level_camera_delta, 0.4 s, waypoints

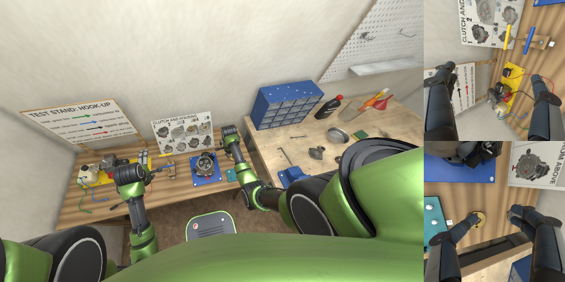R 88 866 472, -13 92 37, -33 -39 86, 57, tips 0 -38 145, 12 36 146, -12 36 146. L -327 687 285, -21 64 74, 18 76 -62, 126, tips 0 75 145, 12 -74 147, -12 -74 147. Base. Head -12 58. Camera 1833, 0 85 53, 100 0 0

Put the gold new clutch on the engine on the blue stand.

R536533504480586522501t500499500i500500500m500500500 L500500500500500500500
